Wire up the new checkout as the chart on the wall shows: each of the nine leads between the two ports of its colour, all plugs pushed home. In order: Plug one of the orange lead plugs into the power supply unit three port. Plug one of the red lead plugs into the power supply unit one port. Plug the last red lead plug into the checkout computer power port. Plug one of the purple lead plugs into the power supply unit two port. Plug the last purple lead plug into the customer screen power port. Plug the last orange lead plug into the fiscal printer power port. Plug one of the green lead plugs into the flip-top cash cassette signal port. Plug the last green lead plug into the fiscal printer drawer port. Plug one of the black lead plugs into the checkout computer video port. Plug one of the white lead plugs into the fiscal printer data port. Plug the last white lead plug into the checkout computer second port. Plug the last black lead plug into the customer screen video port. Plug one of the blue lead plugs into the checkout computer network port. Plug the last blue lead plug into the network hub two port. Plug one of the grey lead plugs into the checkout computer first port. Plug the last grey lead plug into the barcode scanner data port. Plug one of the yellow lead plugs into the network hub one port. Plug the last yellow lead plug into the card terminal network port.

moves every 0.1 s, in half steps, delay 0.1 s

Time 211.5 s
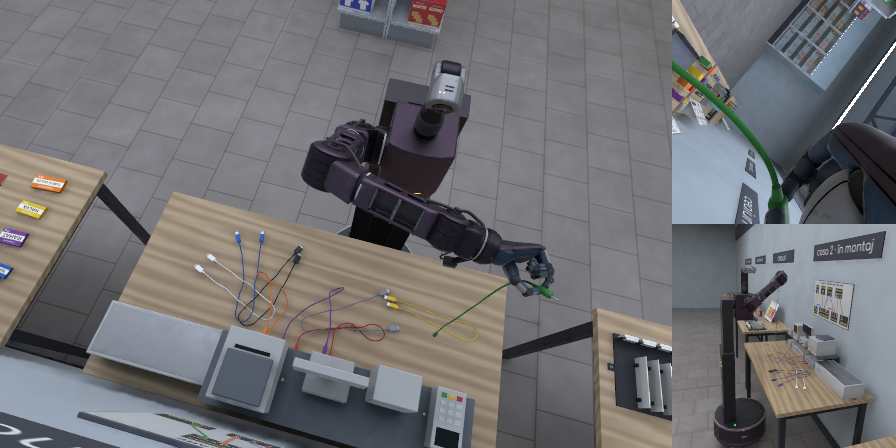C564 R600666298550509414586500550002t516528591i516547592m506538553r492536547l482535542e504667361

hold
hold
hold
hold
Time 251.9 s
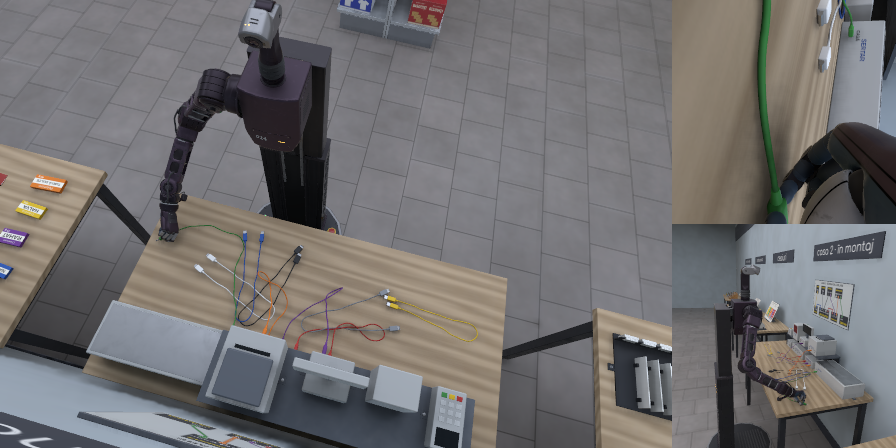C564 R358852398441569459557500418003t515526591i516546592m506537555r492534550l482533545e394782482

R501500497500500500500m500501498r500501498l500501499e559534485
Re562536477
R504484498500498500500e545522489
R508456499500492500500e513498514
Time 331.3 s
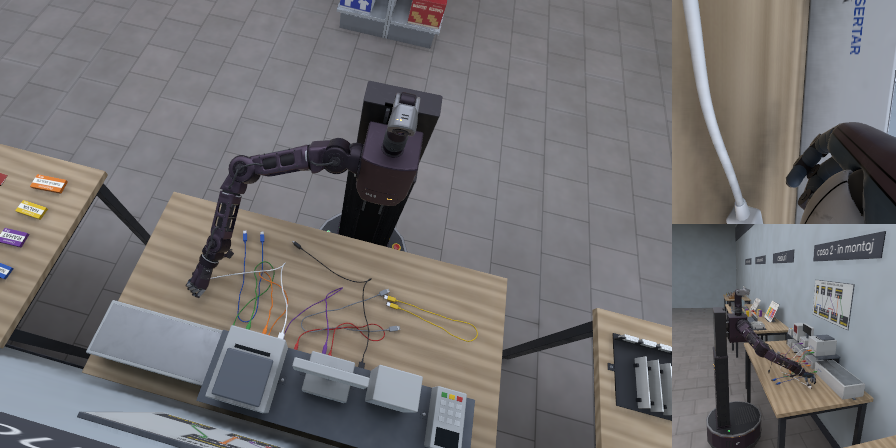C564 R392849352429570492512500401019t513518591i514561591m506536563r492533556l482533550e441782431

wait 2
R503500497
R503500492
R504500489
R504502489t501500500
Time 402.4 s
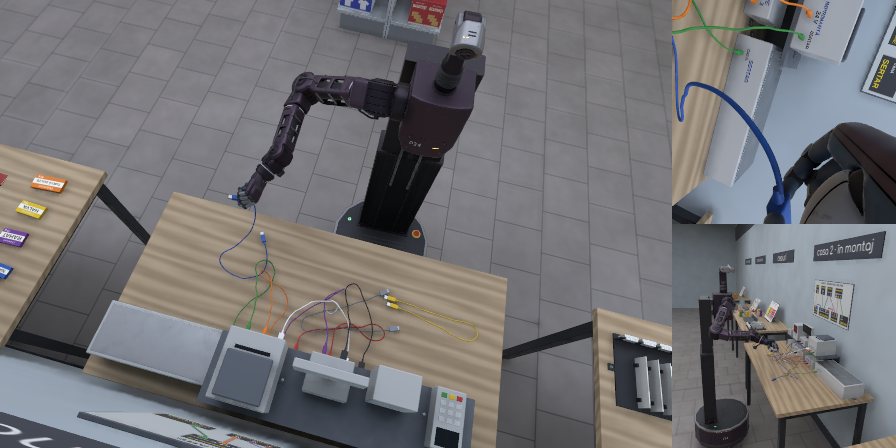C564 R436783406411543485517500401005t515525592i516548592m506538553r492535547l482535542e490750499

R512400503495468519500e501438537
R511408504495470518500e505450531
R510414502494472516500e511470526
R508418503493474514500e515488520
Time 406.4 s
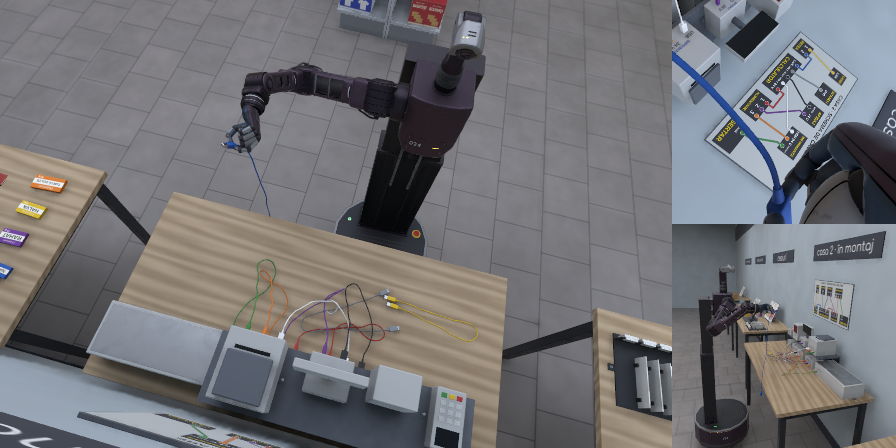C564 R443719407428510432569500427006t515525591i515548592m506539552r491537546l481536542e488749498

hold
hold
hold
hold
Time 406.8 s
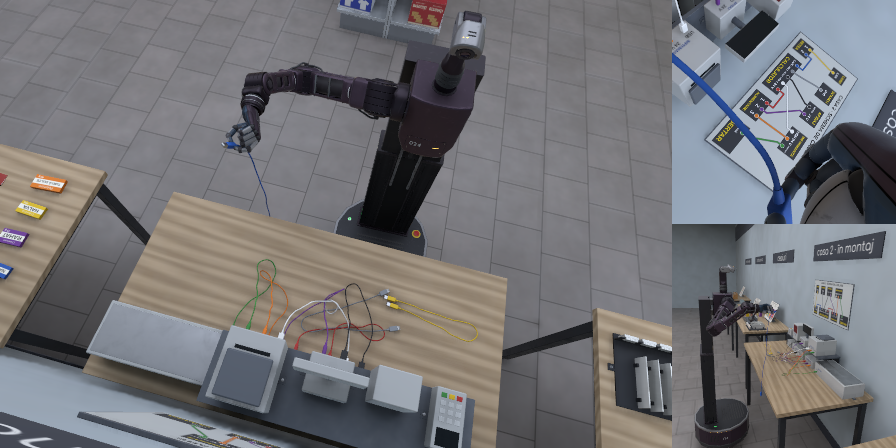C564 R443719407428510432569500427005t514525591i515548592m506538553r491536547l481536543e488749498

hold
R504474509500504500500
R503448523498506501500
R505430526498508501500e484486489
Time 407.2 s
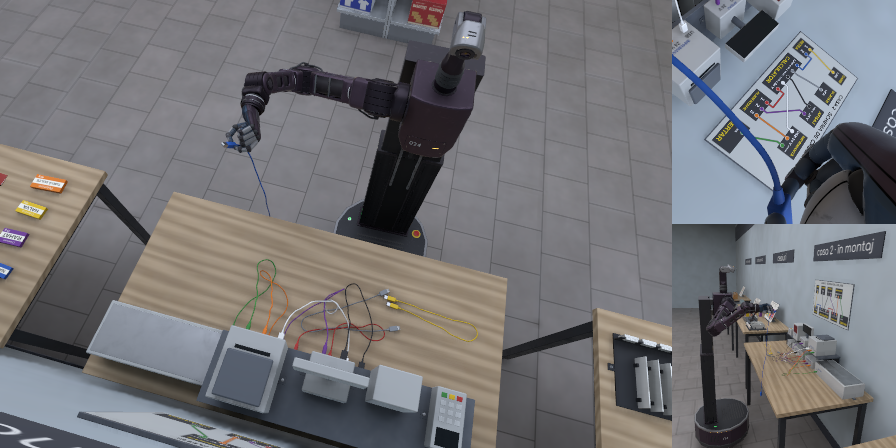C564 R443716409427510433568500426005t514525591i515548592m506538553r491536547l481536543e488748499

R505426522499508503500e479486481
R504418514499508503500
R504410505
R506402498500506500500
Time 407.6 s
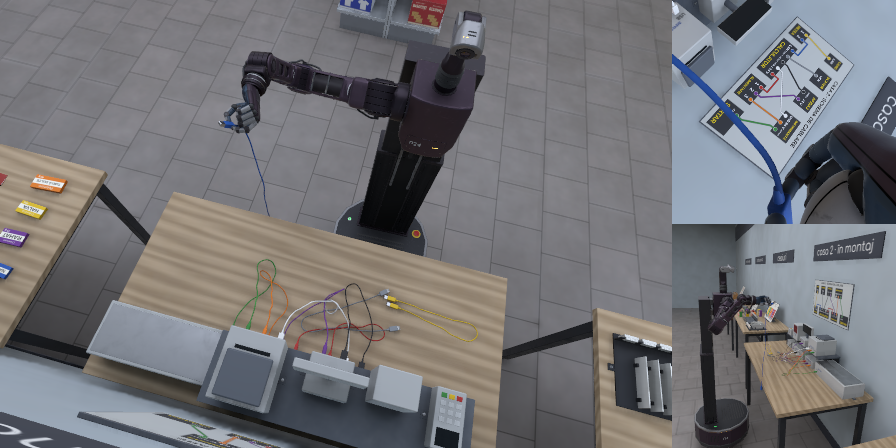C564 R443700413423509436564500423005t514525591i515548592m506538553r491536547l481536543e483742494

R508400492
R510406487
R514418481500498500500
R519440472500492500500
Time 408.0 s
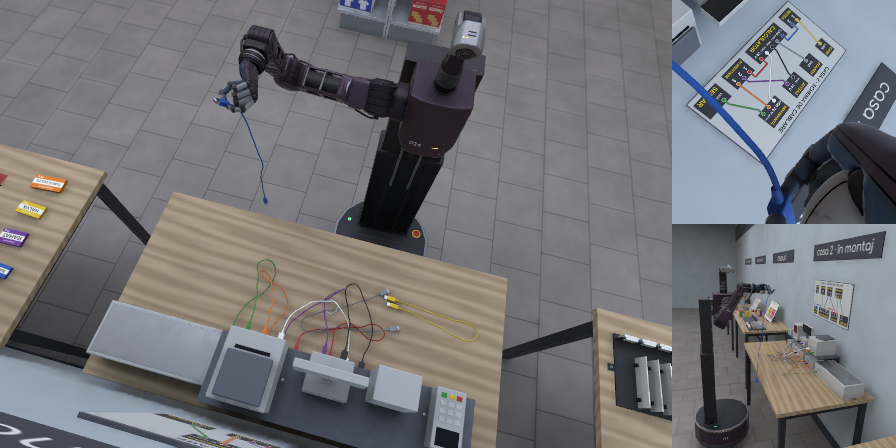C564 R444682412422509438563500422005t514525591i515548593m506538553r491536547l481536543e474730486

R525462463498486501500
R531482456498480501500
R535494450500476500500
R536500447500474500500
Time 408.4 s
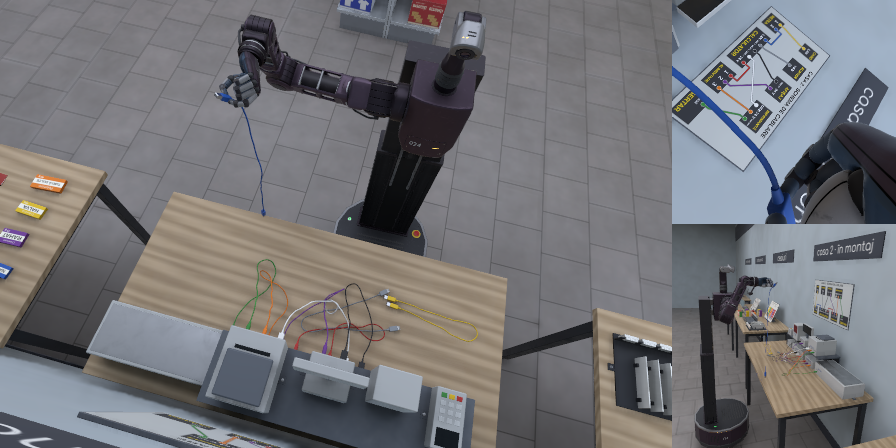C564 R449675405429509430571500429005t514525591i515548593m506538553r491536547l481536543e472725481

R538502447500474500500
R539502448500474500500
R537502449500474500500
R538506451498474501500
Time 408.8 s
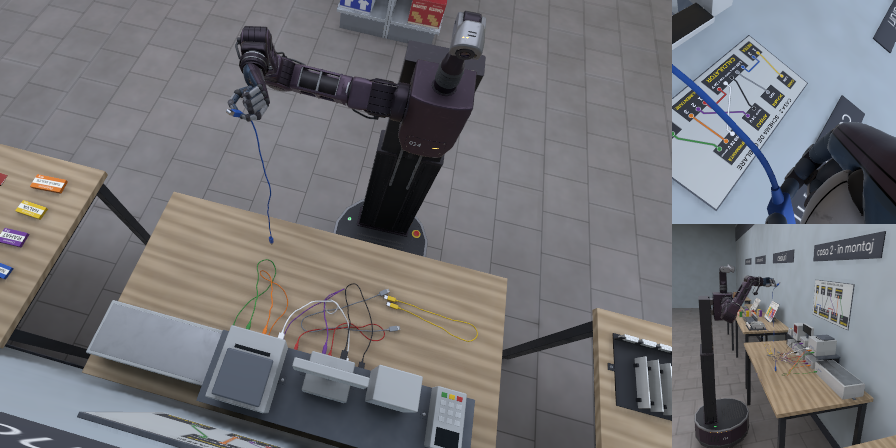C564 R456675394443509418582500443005t514525591i515548593m506538553r491536547l481536543e470723477

R539514455500474500500
R542526460500472500500
R541538465501470502500
R542550471502470499500
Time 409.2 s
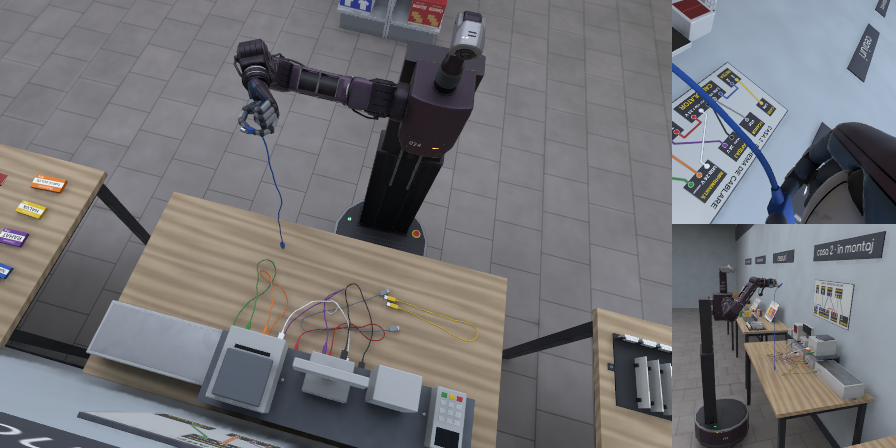C564 R464679385459509409591500459005t514525591i515548593m506538553r491536547l481536543e470722476

R543556473502472499500
R544558475502472499500
R547560473502472499500t501512493
R550562470504474500500
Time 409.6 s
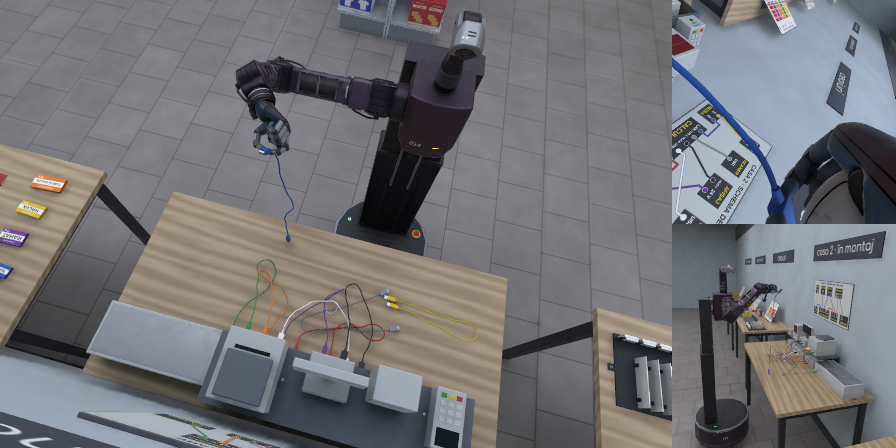C564 R473690380478510403597500477005t514525591i515548593m506538553r491536547l481536543e470725476

R551564467506476499500i503487492
R553566466506476499500
R553564466506478499500
R549560468507480501500
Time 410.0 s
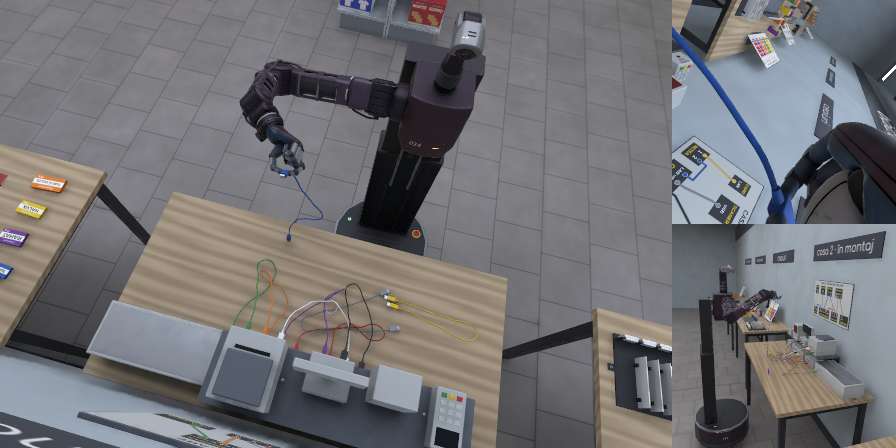C564 R483703373494513401600500494005t514525591i515548593m506538553r491536547l481536543e470725475

R543550473507484501500
R533536479504488500500
R522522486502492499500
R513510494
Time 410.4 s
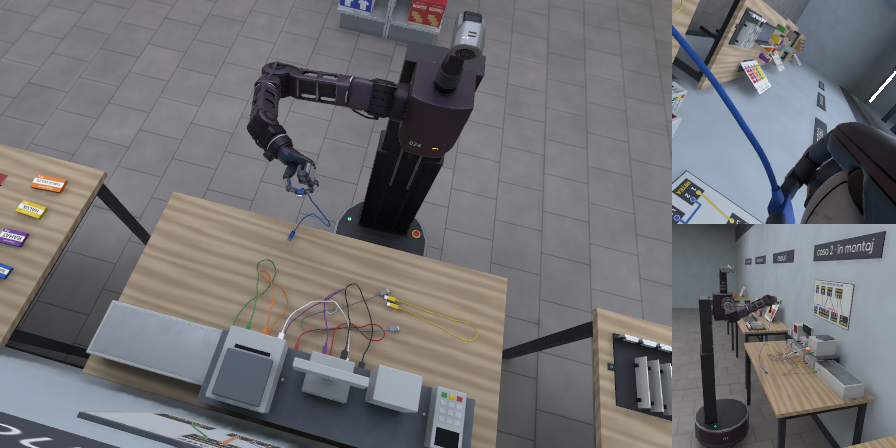C564 R491713368504517401600500504005t514525591i515548593m506538553r491536547l481536543e469724472

hold
R503500501
hold
hold
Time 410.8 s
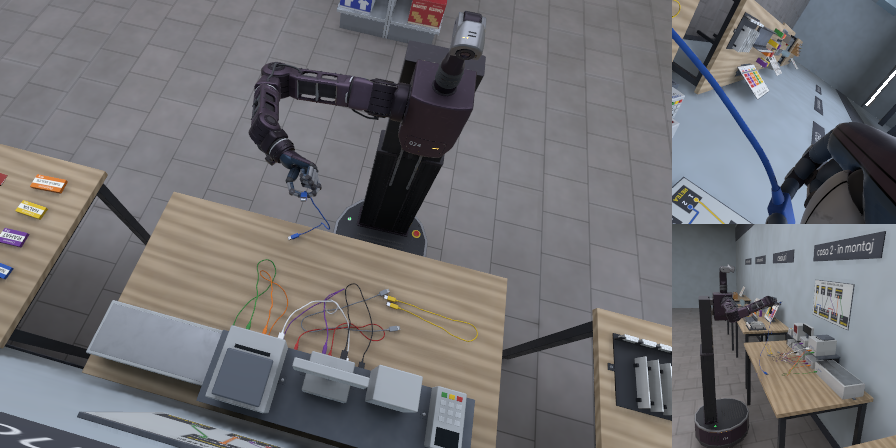C564 R492713368505517402600500505005t514525591i515548593m506538553r491536547l481536543e469724472

hold
hold
R503498501
hold
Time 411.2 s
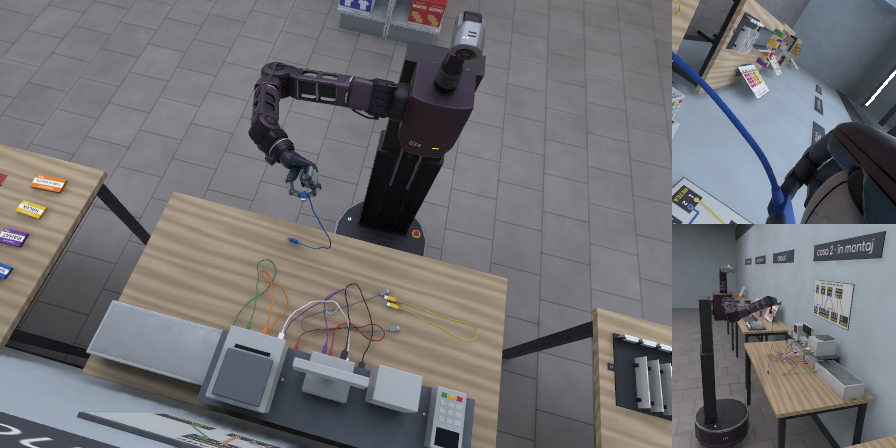C564 R492713368505517402600500505005t514525591i515548593m506538553r491536547l481536543e469724472

hold
hold
hold
hold
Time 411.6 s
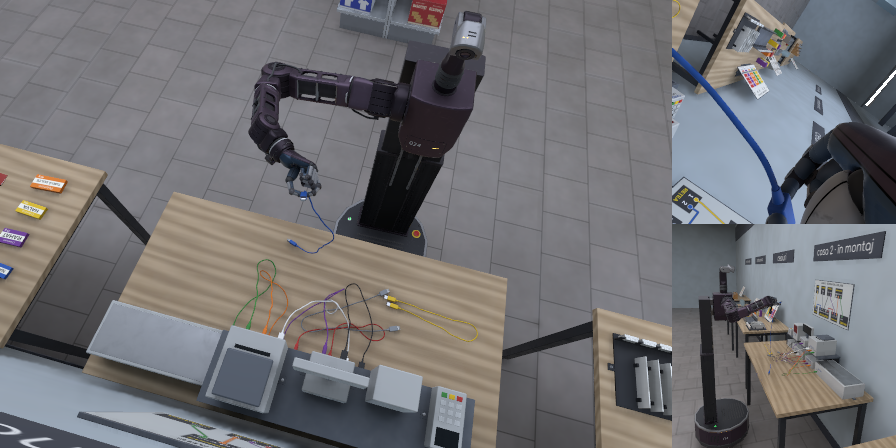C564 R492713368505517402600500505005t514525591i515548593m506538553r491536547l481536543e469724472

hold
hold
hold
hold
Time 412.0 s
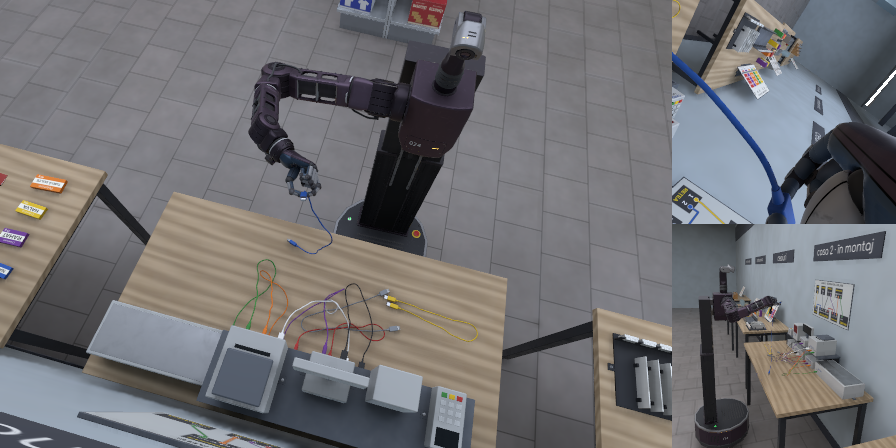C564 R492713368505517402600500505005t514525591i515548593m506538553r491536547l481536543e469724472

hold
hold
hold
B503505503
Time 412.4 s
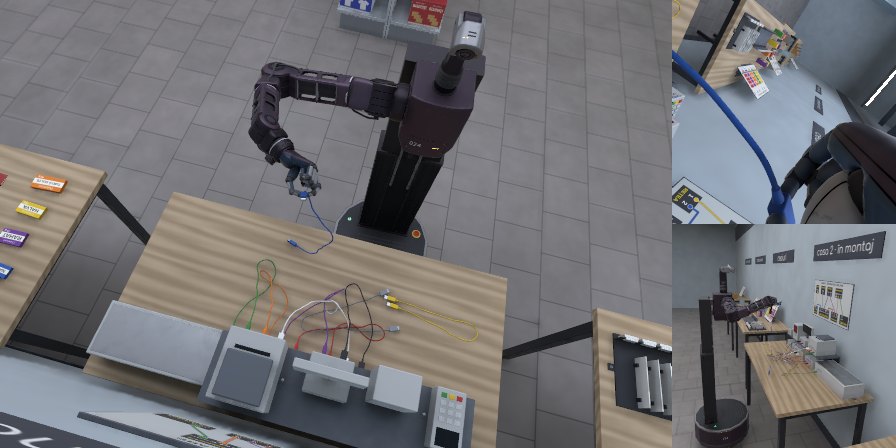C564 R492713368505517402600500505005t514525591i515548593m506538553r491536547l481536543e469724472

B510514511
B517526519
B524537527
B529545533
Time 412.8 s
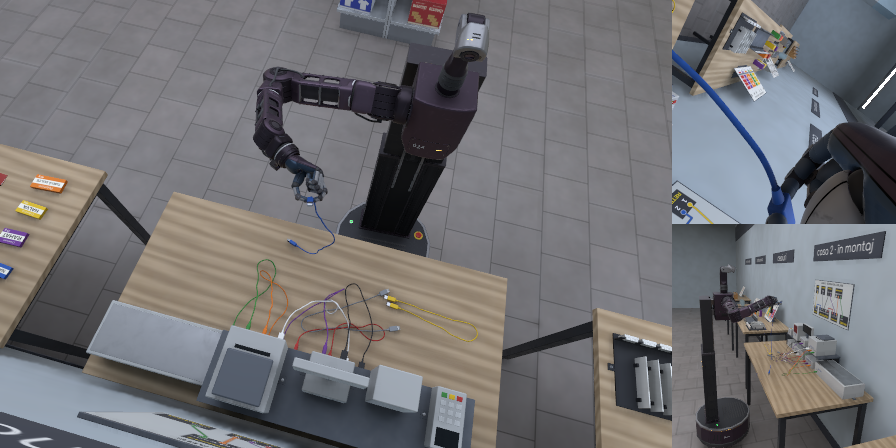C564 R501713359509517402600499509005t514525591i515548593m506538553r491536547l481536543e477723457

B532550536
B533552538
B532550536
B529545533
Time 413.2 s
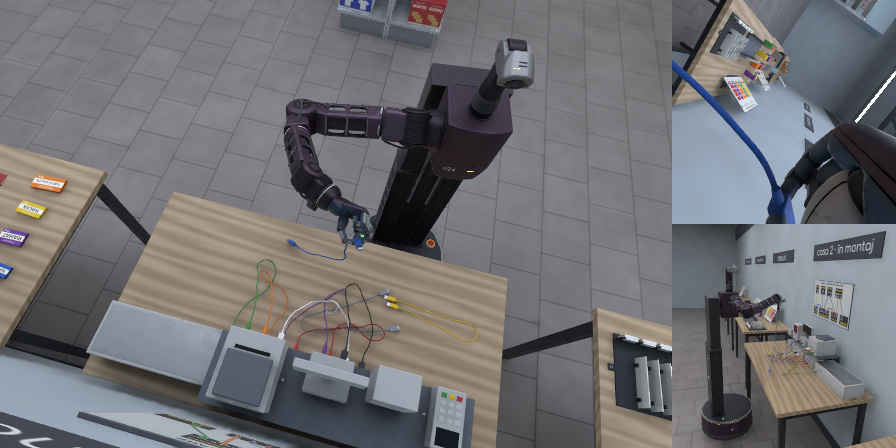C564 R532713331520517403598500520005t514525591i515548593m506538553r491536547l481536543e496724427

B524537527
B518527520
B511516512
R497498508
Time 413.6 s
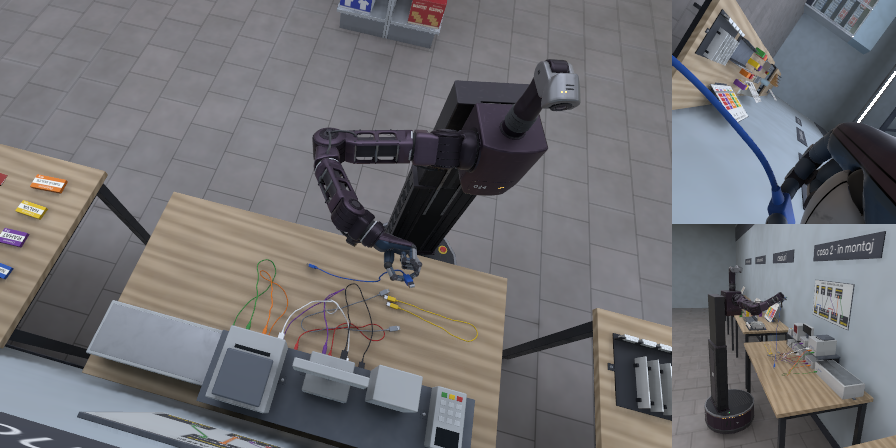C564 R554714315526517405596500527005t514525591i515548593m506538553r491536547l481536543e509724411

hold
hold
hold
hold
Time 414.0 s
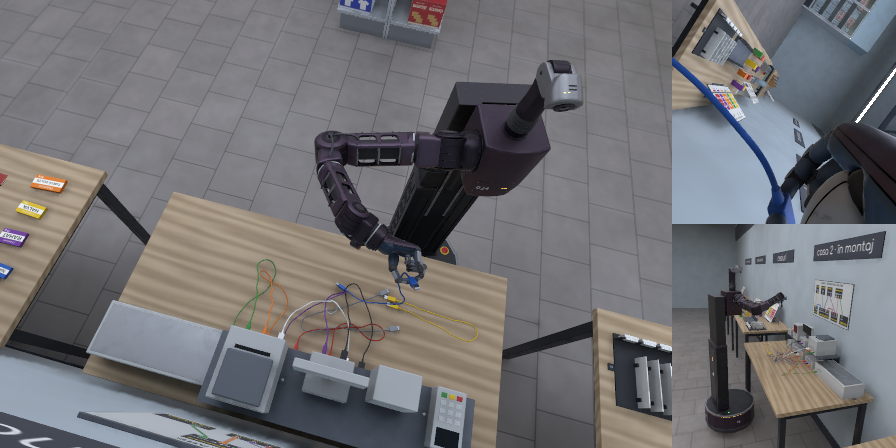C564 R554713315527517405596499527005t514525591i515548593m506538553r491536547l481536543e509724411

hold
hold
Rt502512494
hold
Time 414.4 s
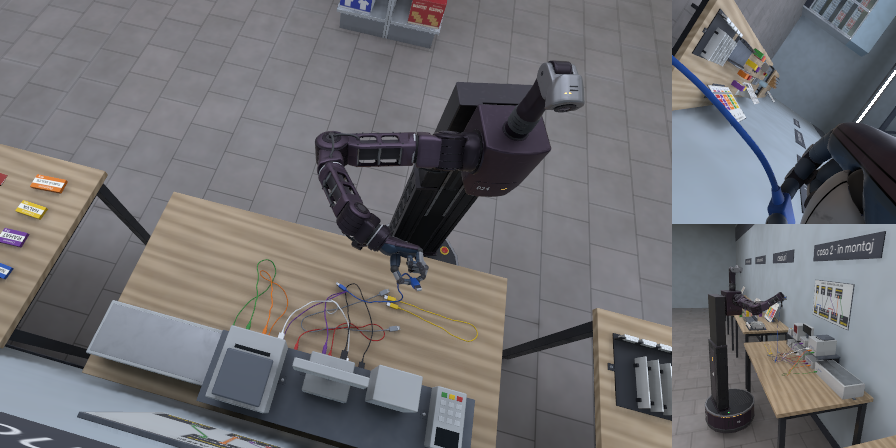C564 R555713315527517405596500527005t514525591i515548593m506538553r491536547l481536543e509724411

hold
hold
hold
R503502501
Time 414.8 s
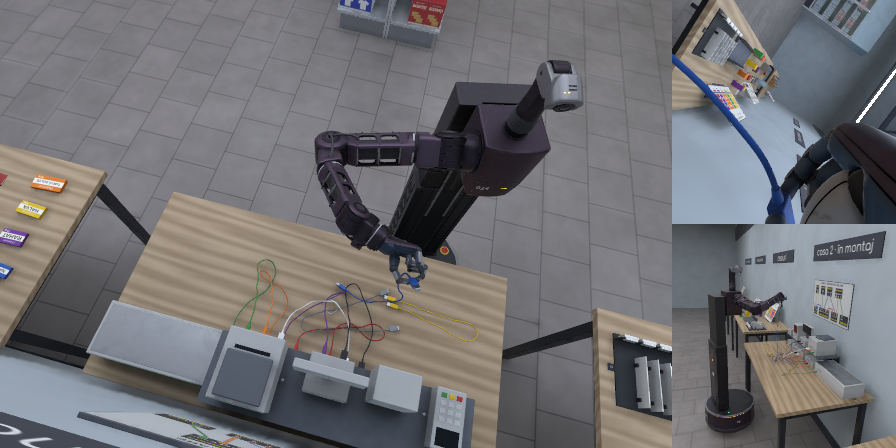C564 R555713315527517405596500527005t514525591i515548593m506538553r491536547l481536543e509724411

R503512501e500514500
R503530501e500532500
R502546499e500548500
R502556499e501554502
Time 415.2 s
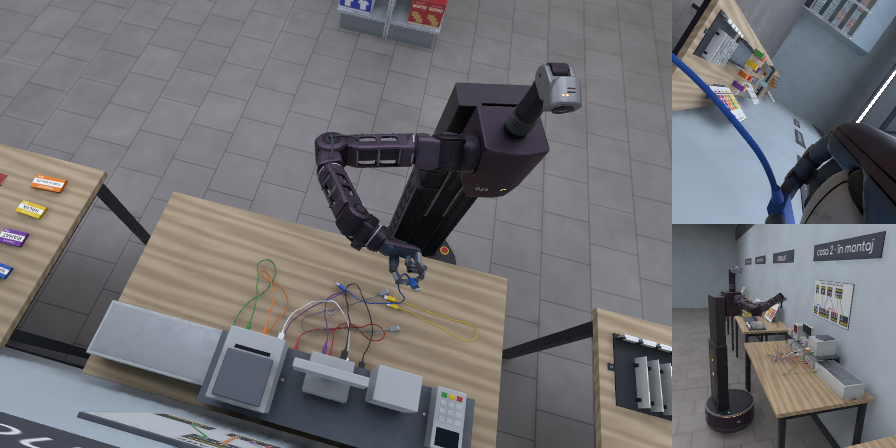C564 R555718315527517405596500527005t514525591i515548593m506538553r491536547l481536543e509729411

R504554498e501550502
R504546500e501542502
R504538500e500536500
R503536501e500538500
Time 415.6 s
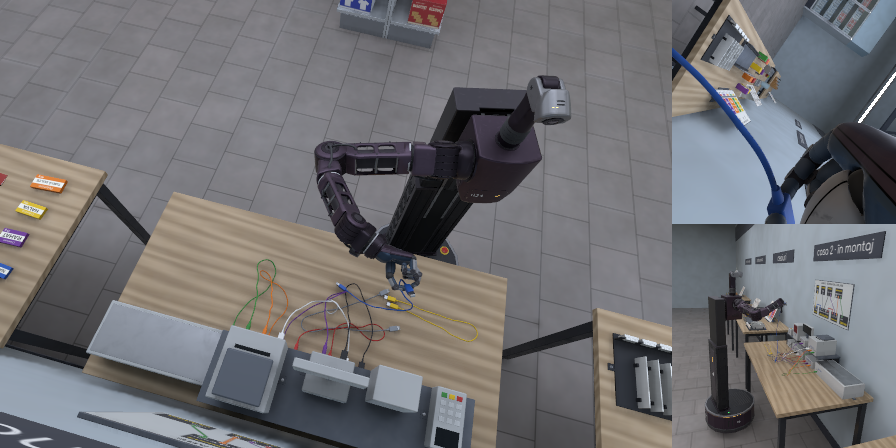C564 R555728315527517405596500527005t514525591i515548593m506538553r491536547l481536543e509738411

R502534499e499540498
R502520499e499532498
hold
hold
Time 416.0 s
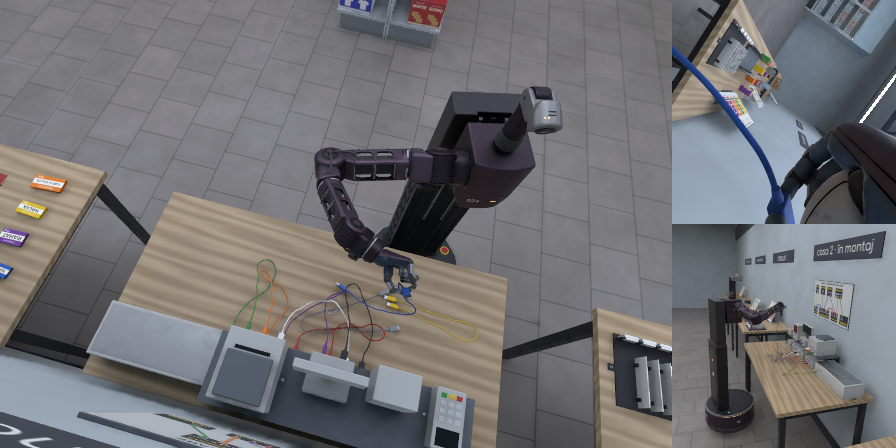C564 R554733315527517405596500527005t514525591i515548593m506538553r491536547l481536543e509744411

hold
R503502501
hold
hold
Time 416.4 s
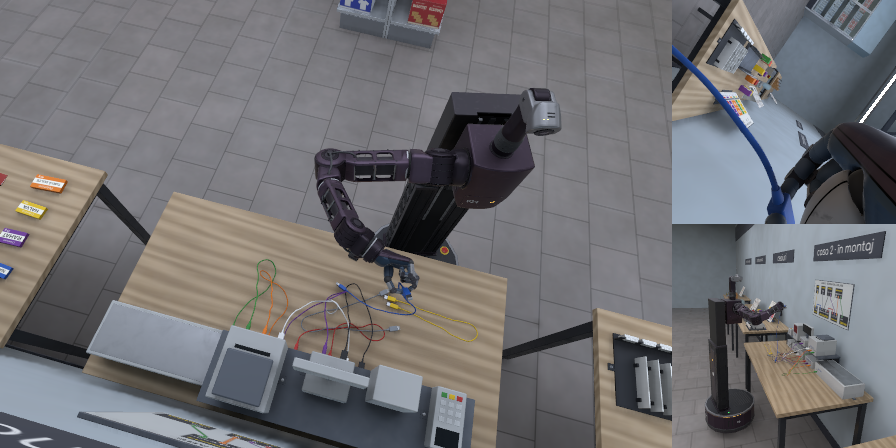C564 R555733315527517405596500527005t514525591i515548593m506538553r491536547l481536543e509744411

hold
Re503516497
hold
Re502522490
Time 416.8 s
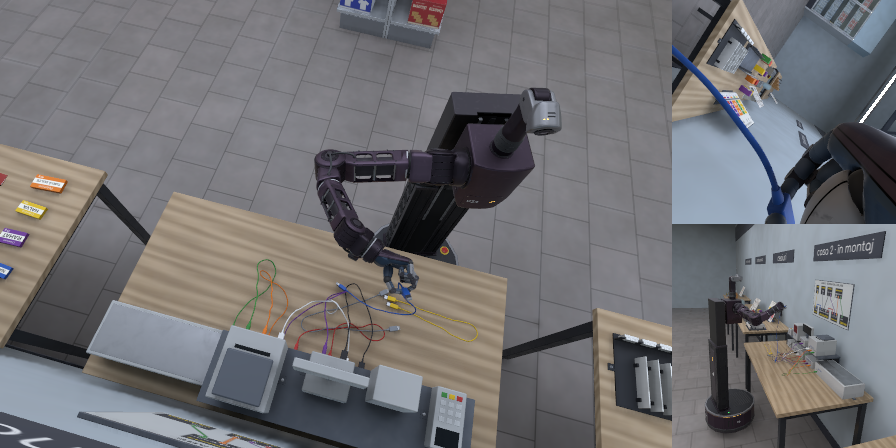C564 R554733315527517405596500527005t514525591i515548593m506538553r491536547l481536543e509745410

Re502526495
Re503530492
Re504530489
Re506534484
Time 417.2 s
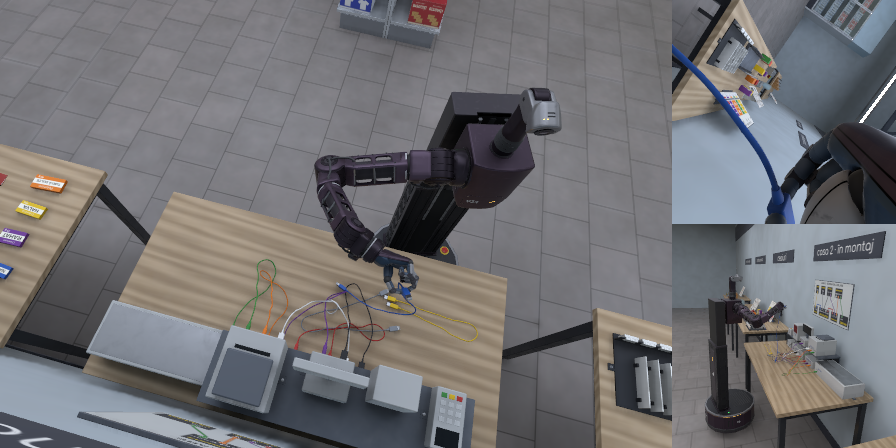C564 R554733315527517405596500527005t514525591i515548593m506538553r491536547l481536543e510750408

Re507538486
Re509540481
R509518500e513548484
R520542502503502501500e515550494
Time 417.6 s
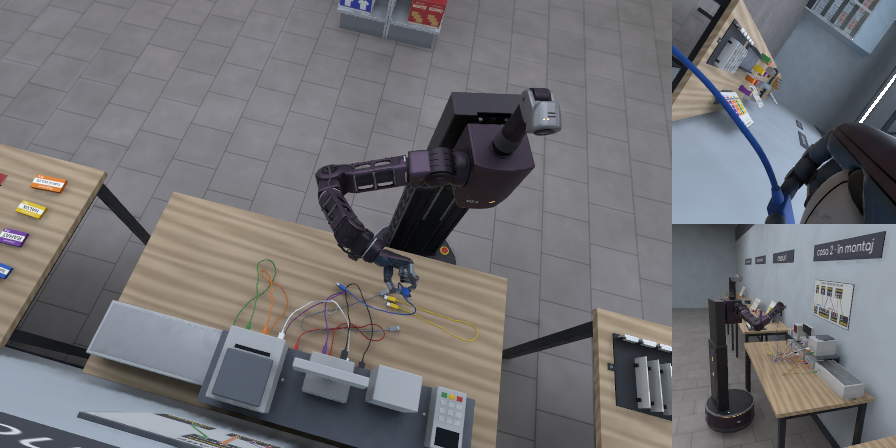C564 R555734315527517405596500527005t514525591i515548593m506538553r491536547l481536543e512758405

R532574504510508502500e514548513
R541598504515514504500e512538528
R548612505519516505500t502513493e508526534
R551616506519518505500t502515491i503484489e505512531
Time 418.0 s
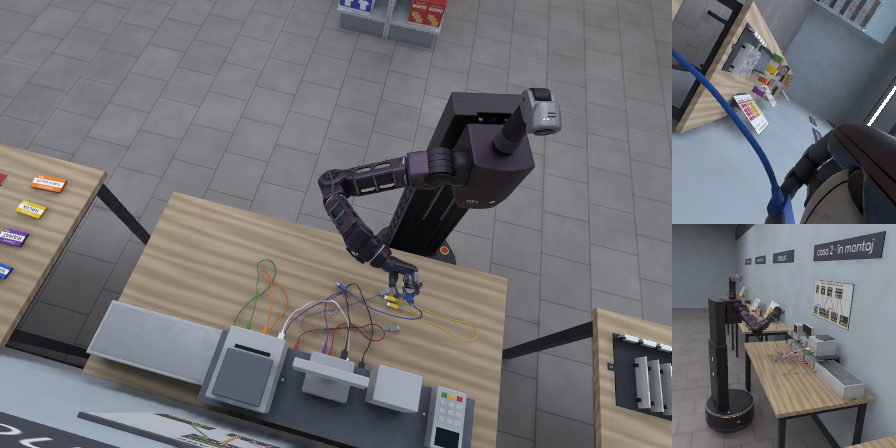C564 R562753316519526405598500519005t514525591i515548593m506538553r491536547l481536543e514766409

R550618505521518504500t503518490i504482487e500498524
R546620502520518502500t503520488i505480485e495484509
R541622495522518501500t503522486i505479483e493482490
R536622487522518501500t503525483i505477480e507520475
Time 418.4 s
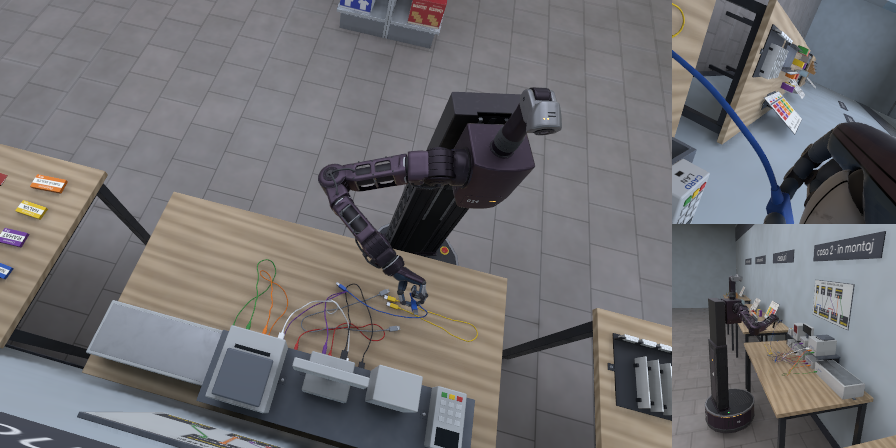C564 R570777316506539408600499507005t515525591i515548592m506538553r491536547l481536543e513764411

R526622476522520501500e529570472
R519622463522520501500e548600470
R511622454522520499500i506477480e556596467
R504618448522518499500e558582464
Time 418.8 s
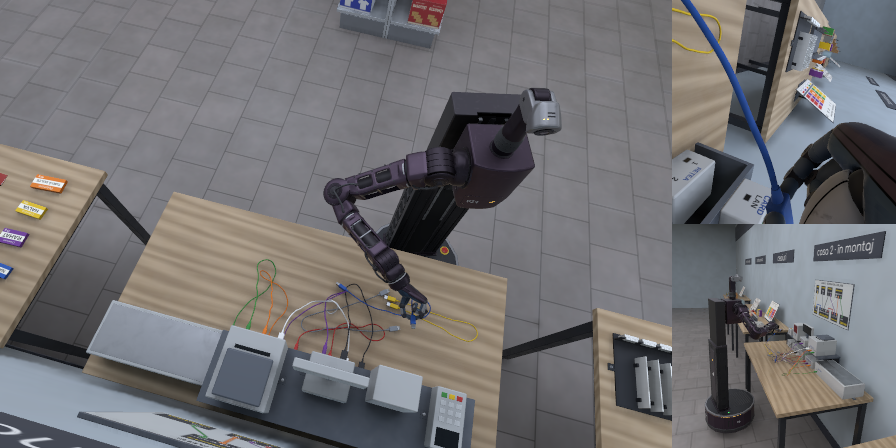C564 R574802310495552415600499493005t515525592i516548593m506538553r491536547l481536543e521780405

R496616441523520499500e558570458
R491612434523520499500e558560449
R487606429523518497500e555546441
R484598428520516496500
